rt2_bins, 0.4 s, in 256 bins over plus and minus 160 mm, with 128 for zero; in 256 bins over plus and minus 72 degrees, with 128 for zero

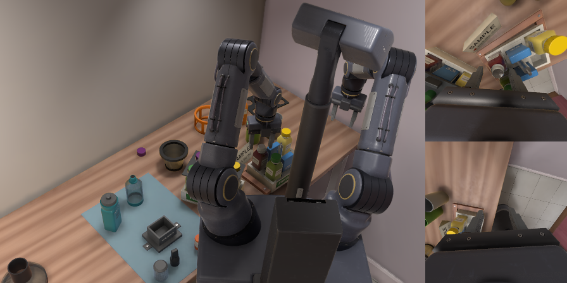R 547 -255 960, 0 0 -100, -45 -90 0, 58. L 452 37 907, 0 0 -100, 16 -99 0, 58. Base. Camera -805 204 2092, 73 0 -68, 4 -100 4

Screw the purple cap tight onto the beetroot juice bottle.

0 128 128 128 128 128 128 121 139 194 138 128 128 139 121 128 128 128
